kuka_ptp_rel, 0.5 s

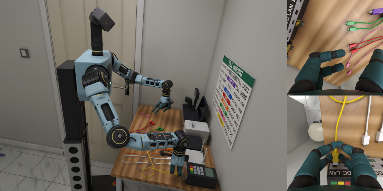R joints 23 38 -27 77 43 -86 -64, 485 -353 49, 0 0 -100, 24 97 0, 0, tips 19 1 129, 19 9 132, -19 14 131, -19 -12 131. L joints 44 28 -49 79 48 -94 57, 522 186 118, 0 0 -100, -93 -37 0, 63, tips 18 92 115, 19 13 111, -19 13 111, -19 92 115. Torso joints 869. Base. Camera 216 -1018 798, 10 91 -41, 99 -8 6

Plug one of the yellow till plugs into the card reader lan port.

R: PTP_REL {A1 5.55, A2 -2.59, A3 -1.51, A4 -8.25, A5 1.06, A6 -3.17, A7 -3.88}
R: GRIP(0.1)
L: PTP_REL {A1 0.08, A2 -0.09, A3 -0.01, A4 -0.26, A5 0.01, A6 0.06, A7 -0.12}
